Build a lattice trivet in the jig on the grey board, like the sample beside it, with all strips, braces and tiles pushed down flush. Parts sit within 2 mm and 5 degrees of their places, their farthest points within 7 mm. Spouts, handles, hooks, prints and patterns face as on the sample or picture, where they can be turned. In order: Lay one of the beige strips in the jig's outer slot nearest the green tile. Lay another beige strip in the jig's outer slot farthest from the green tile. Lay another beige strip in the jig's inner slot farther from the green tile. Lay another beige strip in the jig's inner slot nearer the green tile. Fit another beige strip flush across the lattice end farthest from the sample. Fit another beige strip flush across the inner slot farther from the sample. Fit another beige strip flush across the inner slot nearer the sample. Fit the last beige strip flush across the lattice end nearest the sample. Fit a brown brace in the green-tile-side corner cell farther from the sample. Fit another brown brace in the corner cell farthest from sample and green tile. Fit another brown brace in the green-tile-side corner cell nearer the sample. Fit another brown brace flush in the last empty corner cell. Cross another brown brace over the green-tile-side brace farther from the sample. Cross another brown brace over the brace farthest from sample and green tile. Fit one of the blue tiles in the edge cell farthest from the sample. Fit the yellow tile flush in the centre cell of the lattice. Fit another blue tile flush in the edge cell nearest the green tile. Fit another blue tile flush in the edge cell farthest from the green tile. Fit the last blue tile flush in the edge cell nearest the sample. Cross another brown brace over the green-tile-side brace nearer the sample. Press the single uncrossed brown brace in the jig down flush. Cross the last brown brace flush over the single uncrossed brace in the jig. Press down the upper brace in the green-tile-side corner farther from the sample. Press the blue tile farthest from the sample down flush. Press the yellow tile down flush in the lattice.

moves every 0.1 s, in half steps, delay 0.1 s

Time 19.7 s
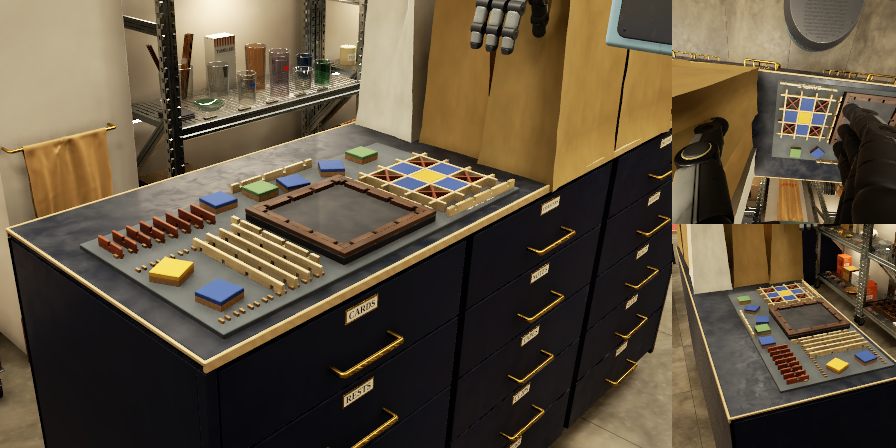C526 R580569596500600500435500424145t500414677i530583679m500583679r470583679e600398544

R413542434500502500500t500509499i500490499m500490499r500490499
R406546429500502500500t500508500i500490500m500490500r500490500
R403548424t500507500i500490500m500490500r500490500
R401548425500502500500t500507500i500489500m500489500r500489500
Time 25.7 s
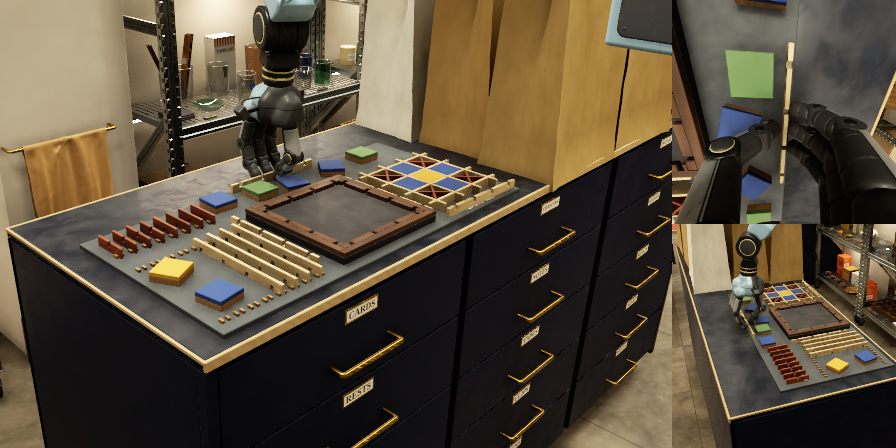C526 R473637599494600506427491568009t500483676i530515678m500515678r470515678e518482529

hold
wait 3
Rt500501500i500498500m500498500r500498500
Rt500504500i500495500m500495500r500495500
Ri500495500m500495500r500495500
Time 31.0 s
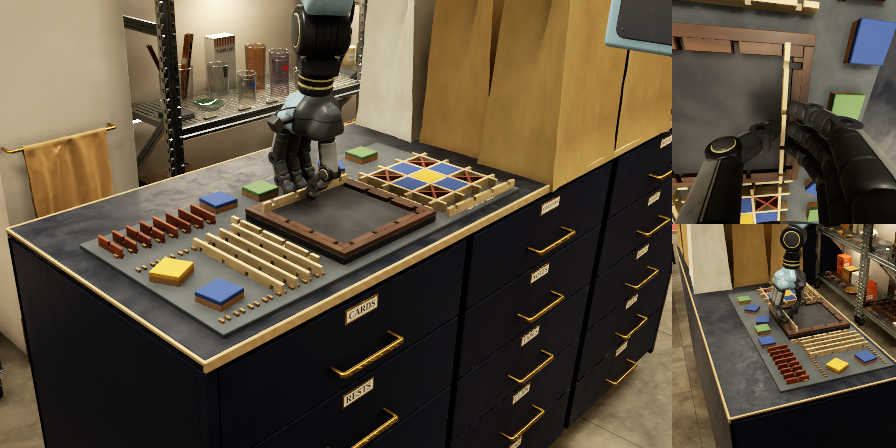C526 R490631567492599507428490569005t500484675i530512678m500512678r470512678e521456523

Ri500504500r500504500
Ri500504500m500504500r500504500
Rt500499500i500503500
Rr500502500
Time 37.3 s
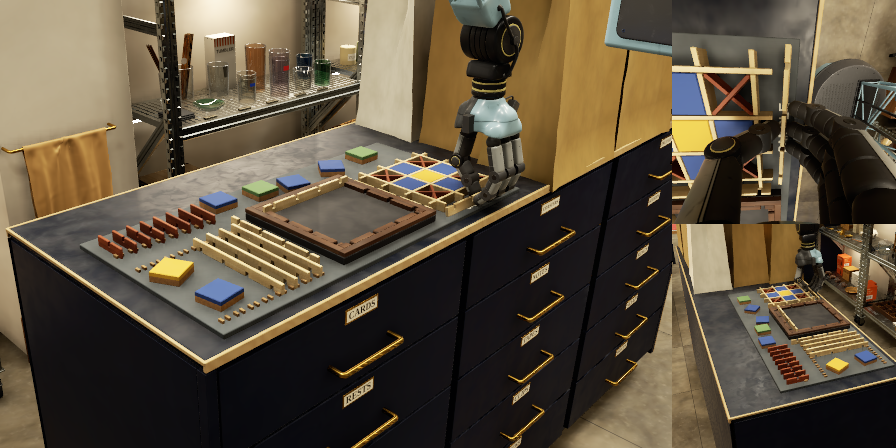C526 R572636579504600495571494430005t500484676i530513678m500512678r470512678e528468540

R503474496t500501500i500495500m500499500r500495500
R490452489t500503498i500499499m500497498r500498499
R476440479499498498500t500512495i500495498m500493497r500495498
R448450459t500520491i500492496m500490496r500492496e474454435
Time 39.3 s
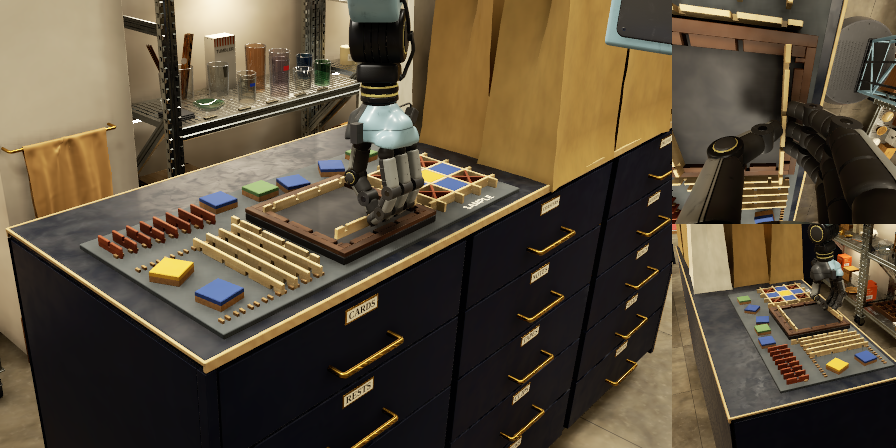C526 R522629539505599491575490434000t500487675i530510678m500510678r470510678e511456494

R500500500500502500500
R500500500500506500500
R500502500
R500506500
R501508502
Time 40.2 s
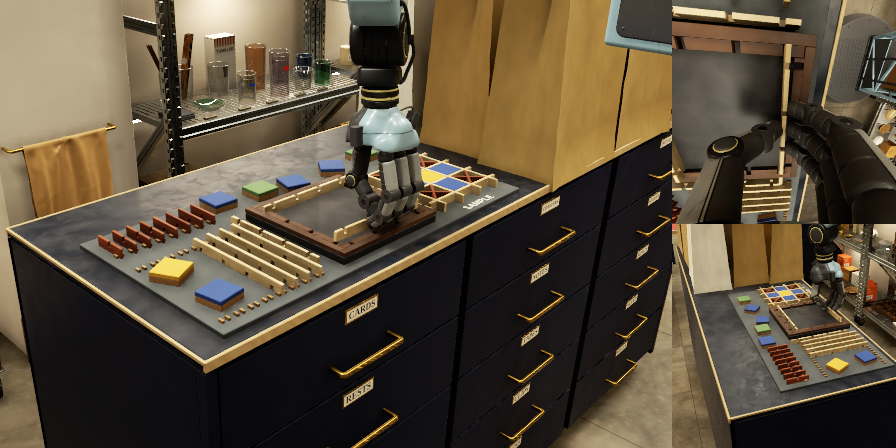C526 R522631539505600492573491432000t500487675i530510678m500510678r470510678e510458494

R497500499
R497500499503500496500
hold
hold
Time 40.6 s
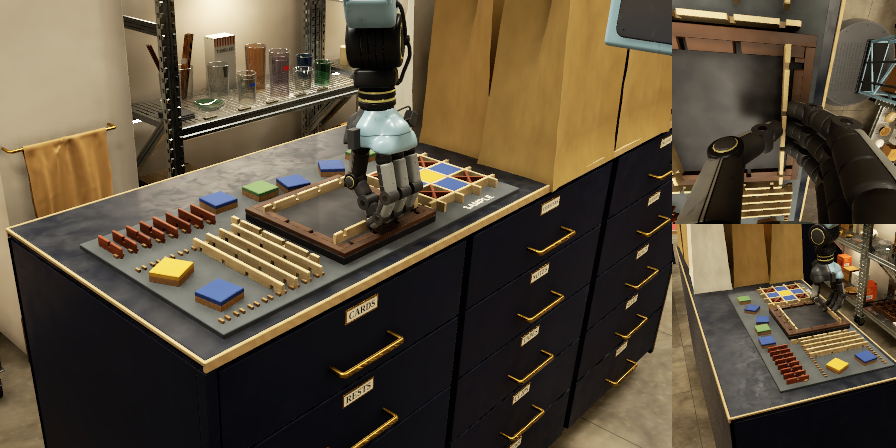C526 R522631539508600494573490432000t500487675i530510678m500510678r470510678e509459491

hold
Rt500511495i500494497m500493497r500493497
Rt500501500i500499500m500499500r500499500
Rt500499500i500501500m500501500r500501500
hold
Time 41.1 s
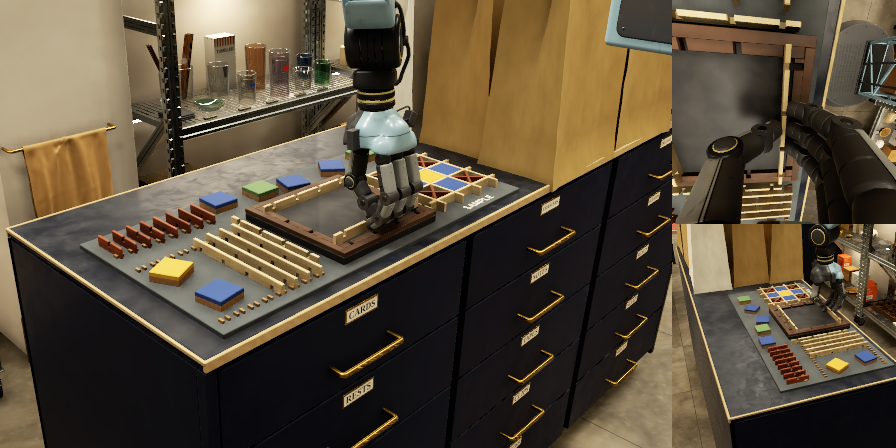C526 R522631539508600494573490432002t500486676i530511678m500511678r470510678e509459491

Rt500500499i500501500m500501500r500501500
Rt500500499i500501500m500501500r500501500
Rt500496500i500505500m500505500r500505500
Rt500491500i500508500m500509500r500511500
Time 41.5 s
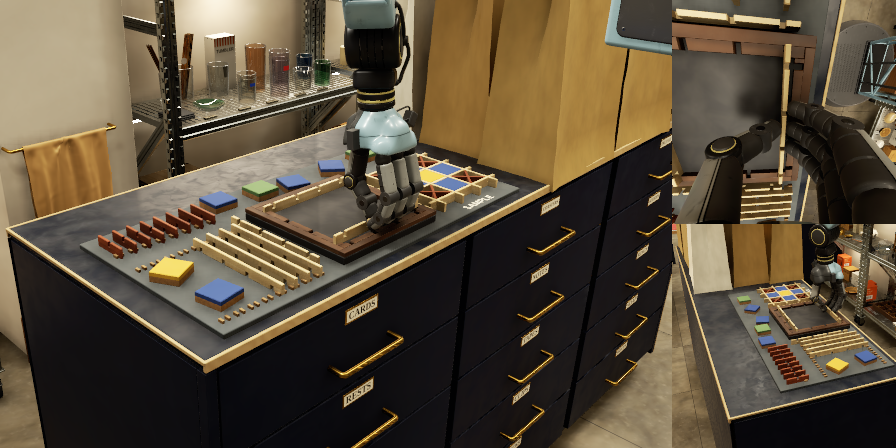C526 R522631539508600494573490432005t500484676i530513678m500513678r470512678e509459491

Rt500488500i500511500m500511500r500512500
Rt500489500i500510500m500510500r500511500
Rt500494500i500507500m500507500r500506500
Rt500497500
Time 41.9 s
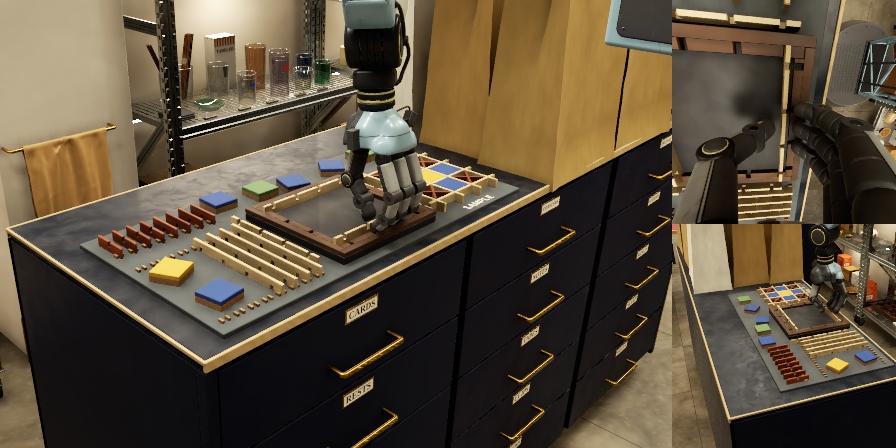C526 R522631539508600494573490432028t500473676i530524678m500524678r470525678e509459491

hold
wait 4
R502498499
R503488501
R501468502
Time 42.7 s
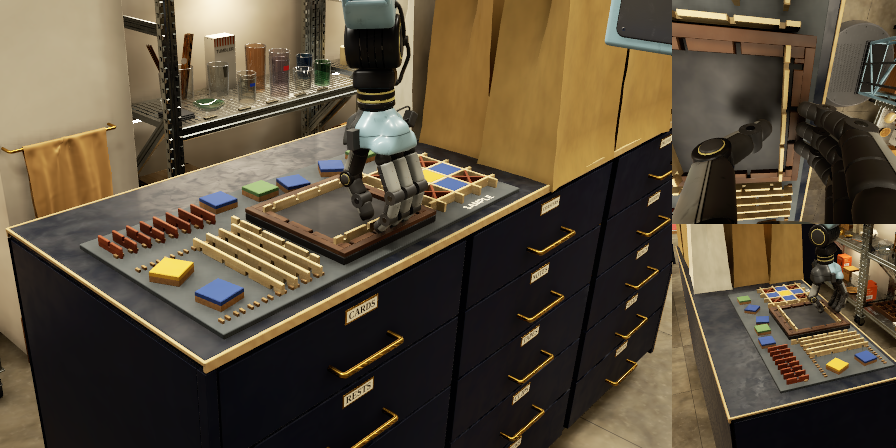C526 R522631539508600494573490432032t500471676i530526678m500527678r470526678e509459491

R496458513500490504500e512464501
R489464535499472512500e519462533
R484482553499456516500
R483494565498448519500
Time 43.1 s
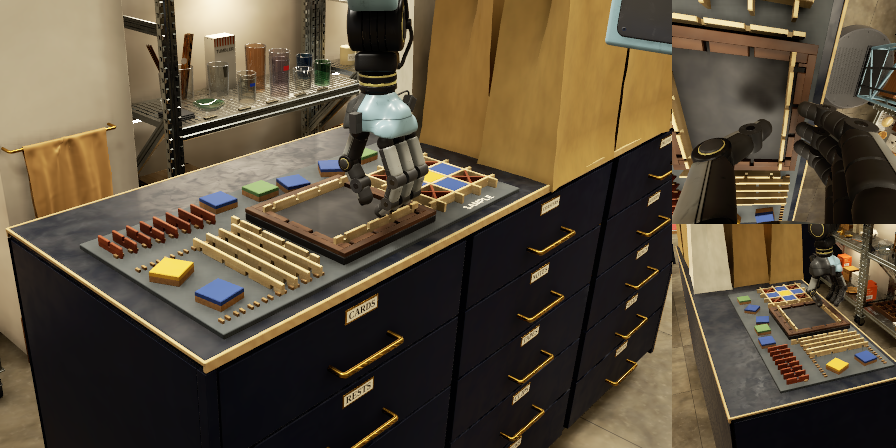C526 R521624543503600495581494442032t500471676i530526678m500527678r470526678e513451496

R482498565495444521500
R481498568493442522500
R478498572491440522500e534508593
R479500573489440522500e531520587
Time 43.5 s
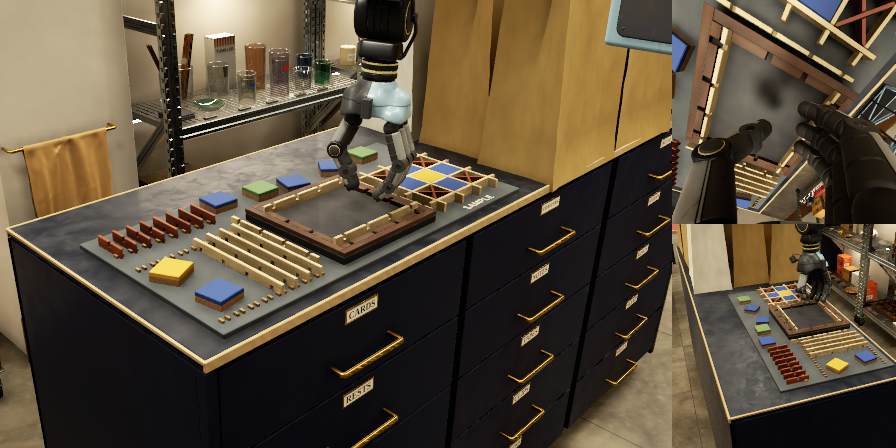C526 R517623555494599491596504473032t500471676i530526678m500527678r470526678e518450511

R477500574485440519500e527534585
R477500574482440518500e526542583
R476502577481440516500
R476502577480440514500
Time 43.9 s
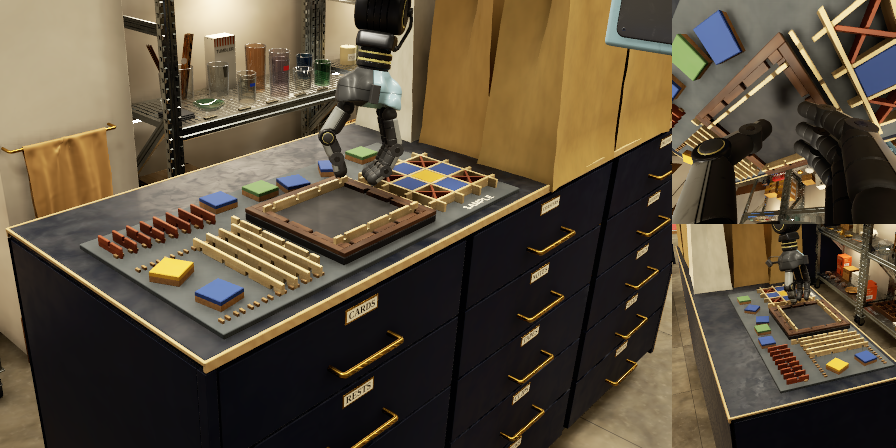C526 R511623571487596474596519519032t500471676i530526678m500527678r470526678e525459532

R476500573479442511500
R479500565479448508500
R481504555483456506500
R485508541488468504500
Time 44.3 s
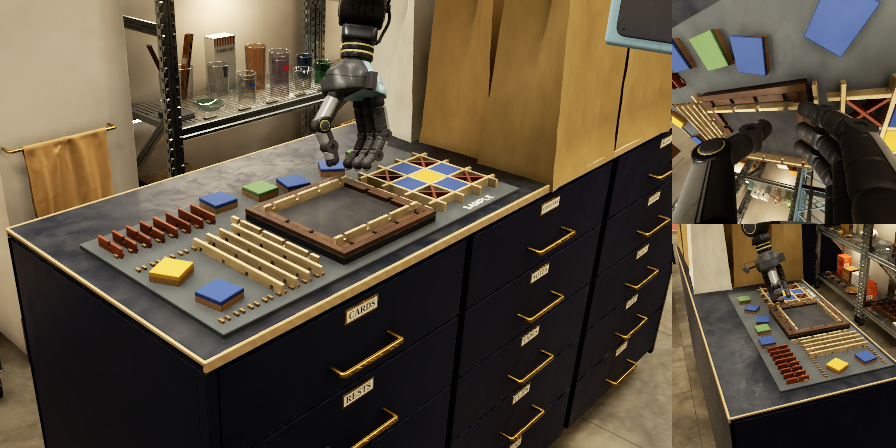C526 R507623584493591458582529549032t500471676i530526678m500527678r470526678e529470542

R491510527492480502500
R496506513
R497502504500498500500
hold
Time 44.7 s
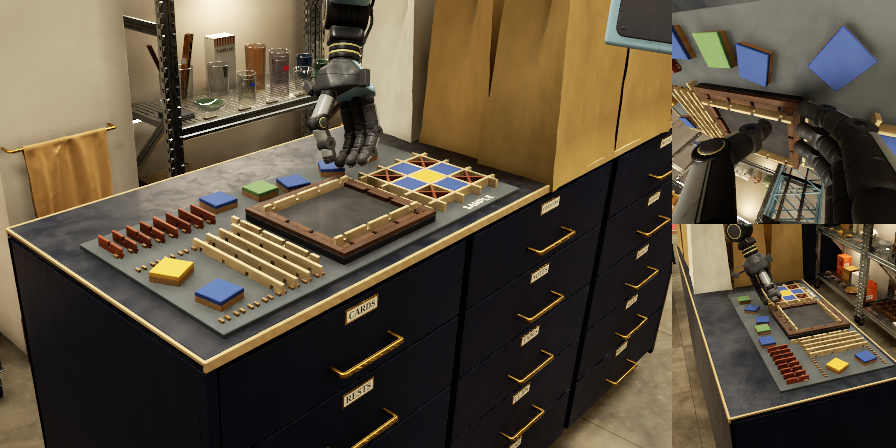C526 R505625590499588452573534560032t500471676i530526678m500527678r470526678e531481548

R499500498500500500500
R500500500
hold
R502502499
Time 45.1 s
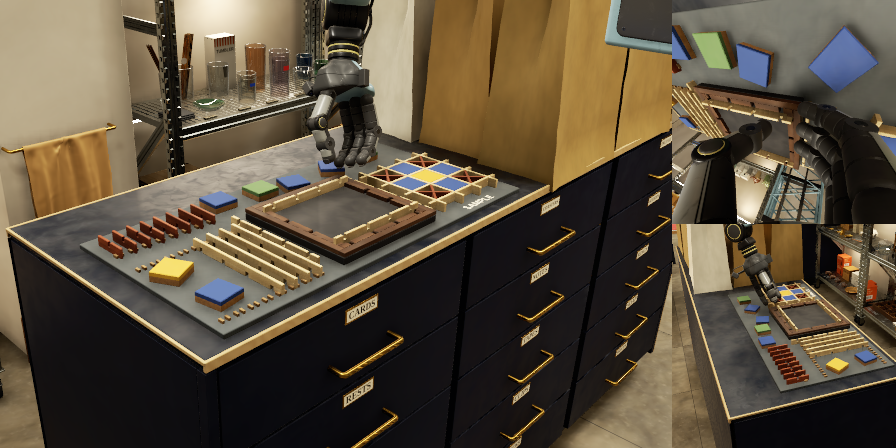C526 R505625591499588452573534560032t500471676i530526678m500527678r470526678e531481547

R501512497
R501522497e496518497
R504526495e497520499
R511522490e498508496
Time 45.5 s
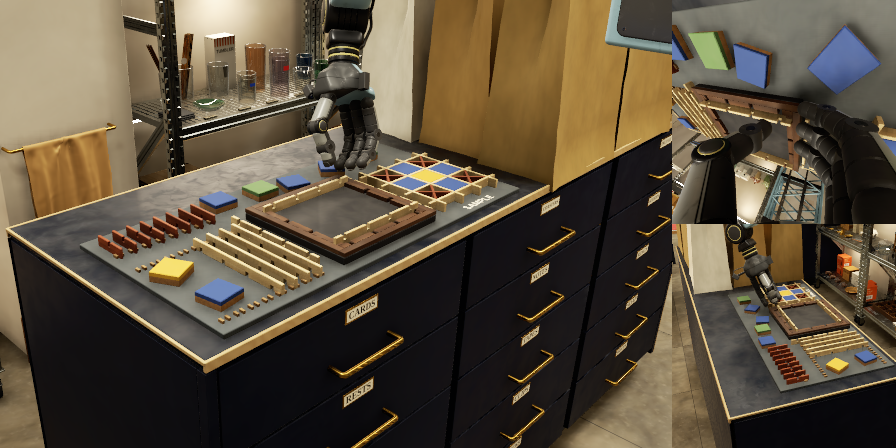C526 R506628590499588452573533560032t500471676i530526678m500527678r470526678e531484547

R516510483e499494498
R520500481e495482491
R523500479
R523500479
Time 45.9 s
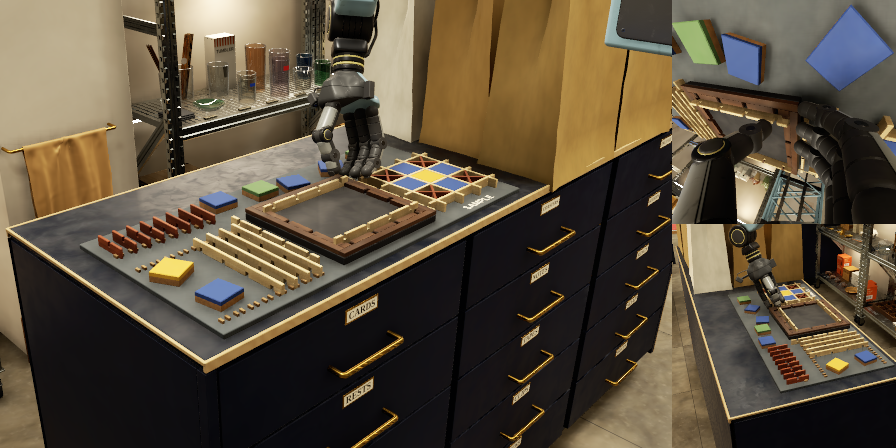C526 R508630587499588452573534560032t500471676i530526678m500527678r470526678e530482547

R523502479
R523498479
R525498478
R523500479
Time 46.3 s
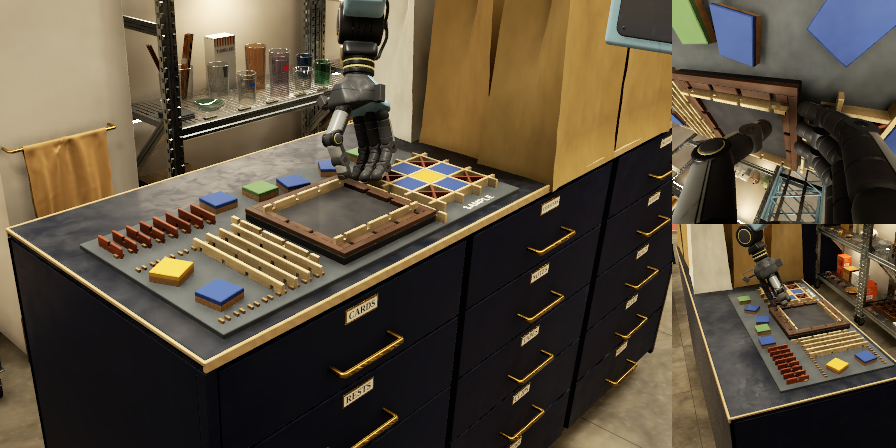C526 R513630582499588452573534560032t500471676i530526678m500527678r470526678e530478545

R523500479
R523500479
R523498479
R523500479
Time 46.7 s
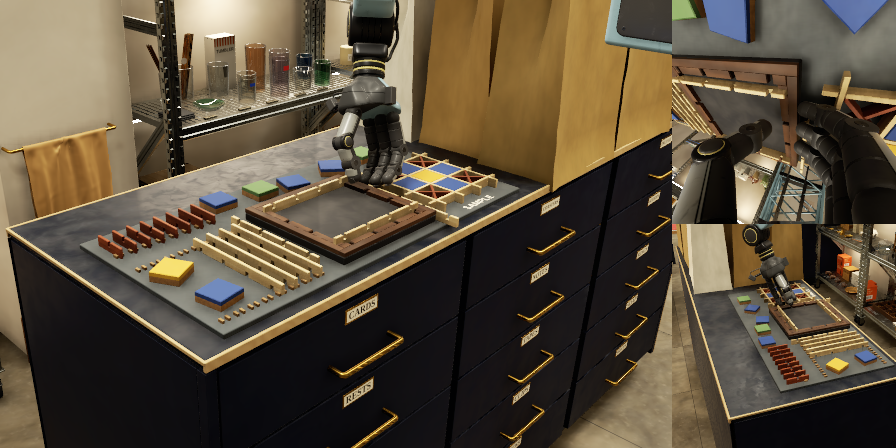C526 R518630578499588452573534560032t500471676i530526678m500527678r470526678e530474545

R523500479
R521500480
R521500480
R519498484
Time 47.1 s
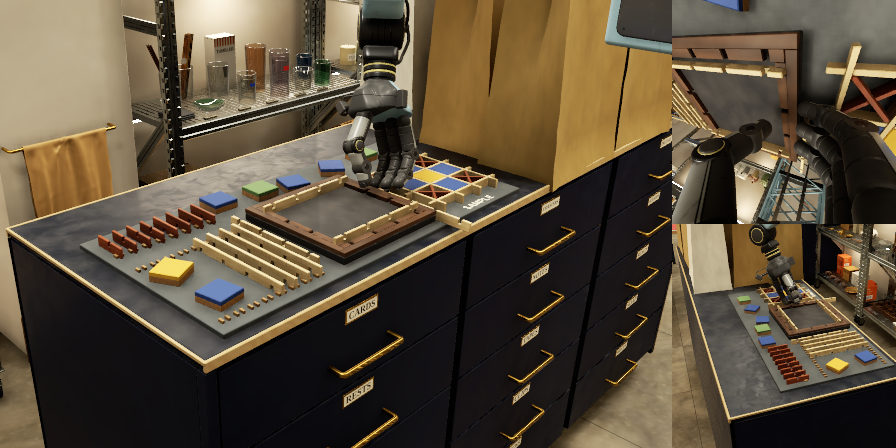C526 R522630574499588452573534560032t500471676i530526678m500527678r470526678e530472545

R510496493e496496493
R502494499
hold
R498498501
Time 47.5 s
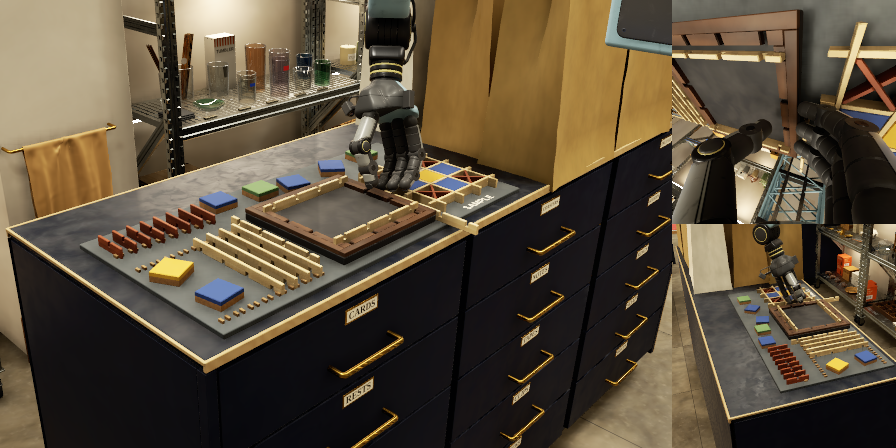C526 R524629572499588452573534560032t500471676i530526678m500527678r470526678e530471544

hold
hold
R508486494504498500500t500502500i500498500m500497500r500497500
R520474486509498500500t500505500i500495500m500494500r500495500
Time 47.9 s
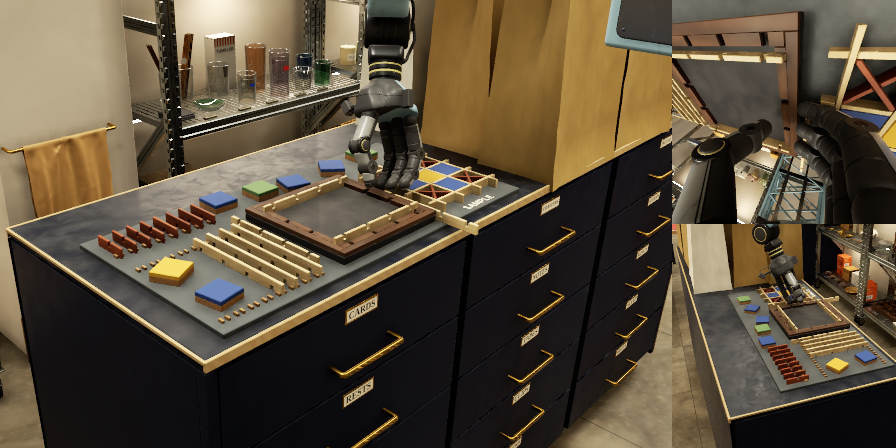C526 R524629572499588452573533560032t500471676i530526678m500527678r470526678e530469543

R540476468522496500500r500495500
R561490453535494498500t500505500i500495500m500494500r500495500e486420442
R570496444541492497500t500505500i500495500m500495500r500495500e474430423
R572496443543494496500t500504500i500495500r500496500e481438431
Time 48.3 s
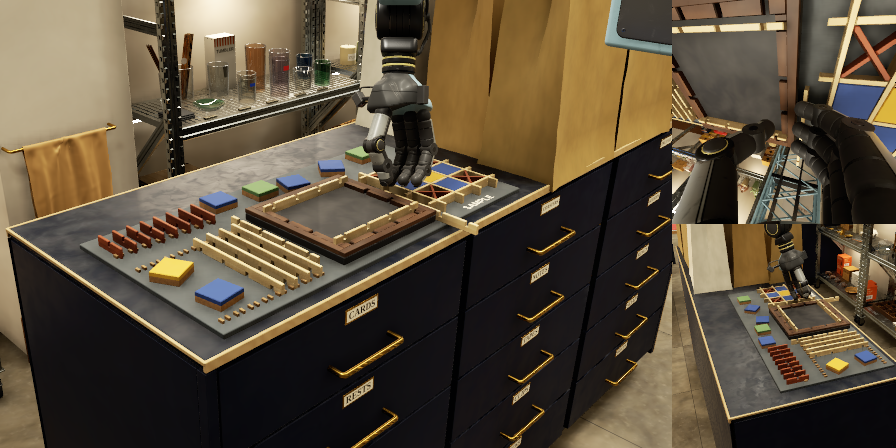C526 R532626567500594465571524566022t500476676i530522678m500521678r470521678e529459537

R564498454537496497500i500499499m500498499r500498499e498448461
R547500469525498496500t500507498i500496499m500495499r500495499e512462492
R530504485516498496500t500502500i500499500m500499500r500499500e514480506
R518506486513500498500t500503499i500498500m500498500r500498500e515486512
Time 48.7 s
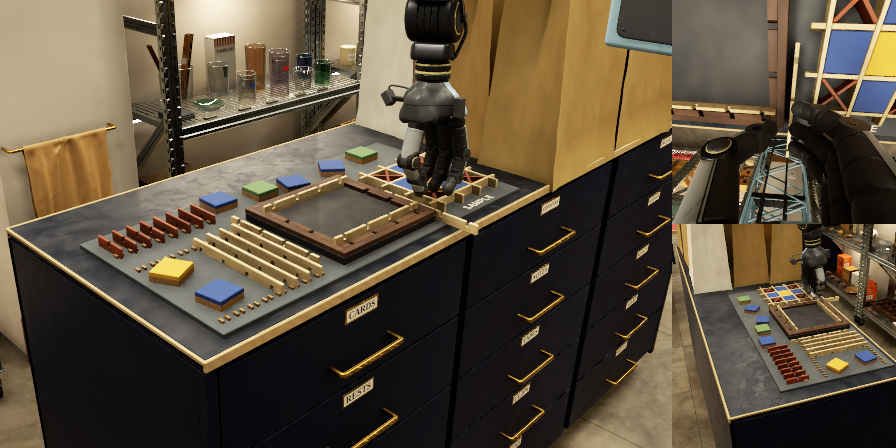C526 R544625558502599489569506572013t500480675i530518677m500517678r470517678e528448529

R515504486511500499500t500498501i500501501m500502501r500501501e519486520
R519502484511500499500m500502500r500501500e513490512
R520502486511500499500
R520510486510500497500
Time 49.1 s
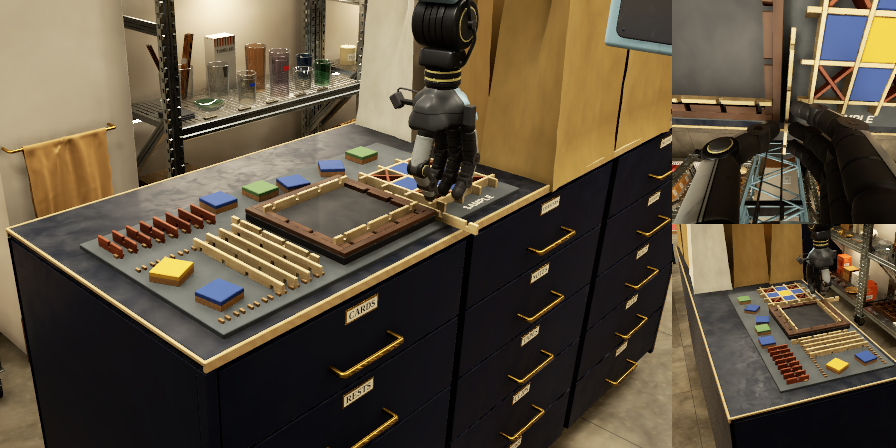C526 R548626556503600498569499572012t500481675i530517678m500516678r470516678e532445532

R515520486510500497500e450536445
R512526489508500498500e445546440
Re466530459
R503504501503500501500e486512482
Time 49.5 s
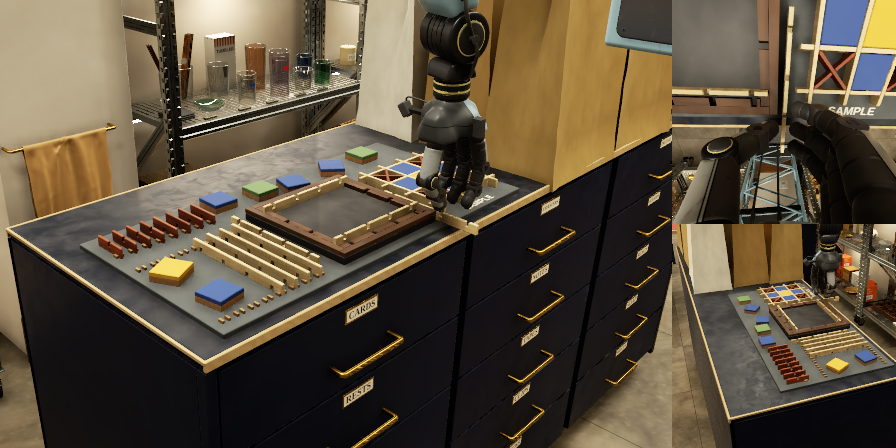C526 R551630553505600504569494572013t500481676i530517678m500517678r470517678e524450524

hold
hold
hold
R499502498
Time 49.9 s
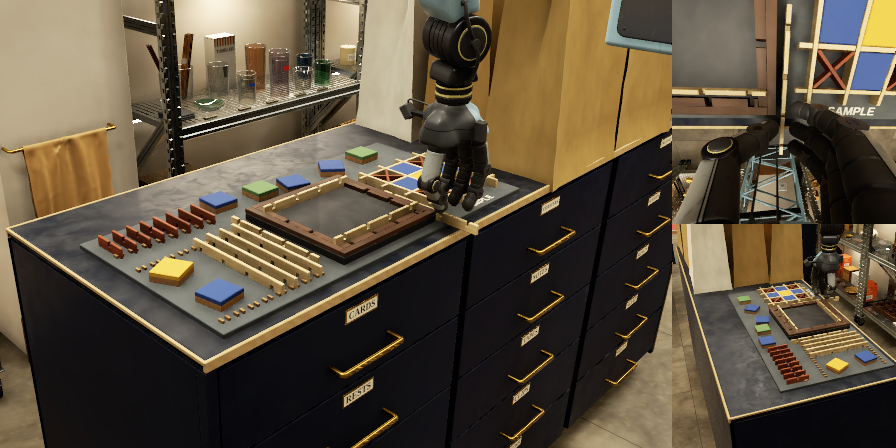C526 R552630553505600505569493572013t500481676i530517678m500517678r470517678e522452521

R503506496
R503510496
R503510496
R501510497
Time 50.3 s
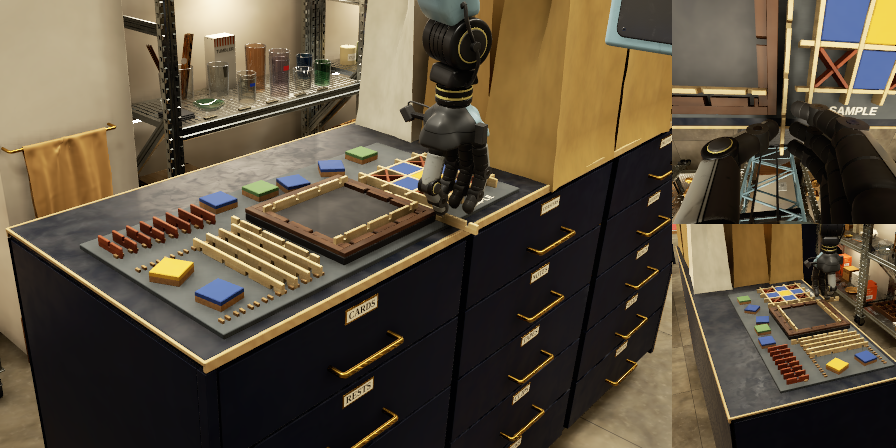C526 R552632553505600505569493572013t500481676i530517678m500517678r470517678e521454520

R501510497
R502512499
R502512499
R500512500
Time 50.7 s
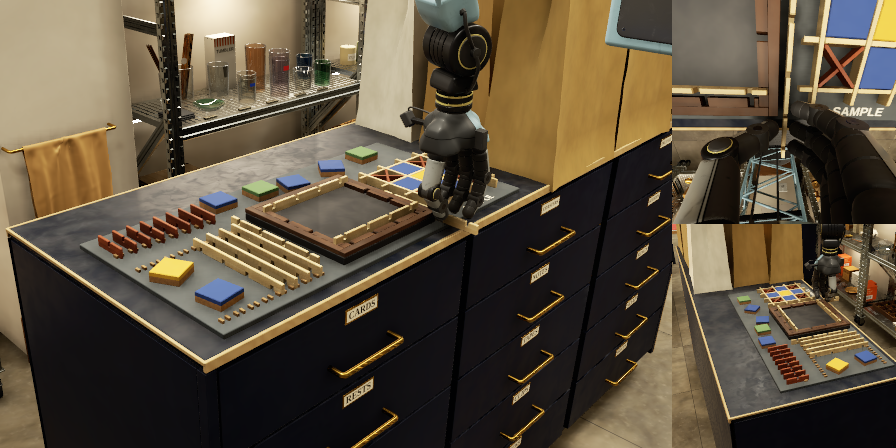C526 R552634552505600505569493572013t500481676i530517678m500517678r470517678e520456520

R500512500
R500512500
R500512500
hold
